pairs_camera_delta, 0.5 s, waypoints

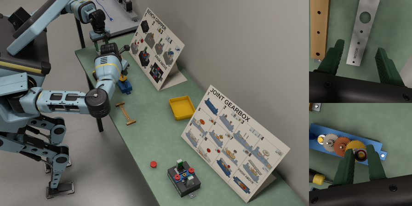R -166 -166 1605, 22 39 89, 82 41 -39, 21. L -315 -332 1801, 0 67 74, -88 35 -32, 52. Base. Camera 1184, 0 -68 -74

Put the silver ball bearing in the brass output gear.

R: position x=-8 y=-2 z=+13 rotation rx=+0.6 ry=-1.6 rz=-1.1 grip=-21 | L: position x=+0 y=+0 z=-1 | base forward=+0 left=+0 turn_left=+0.0
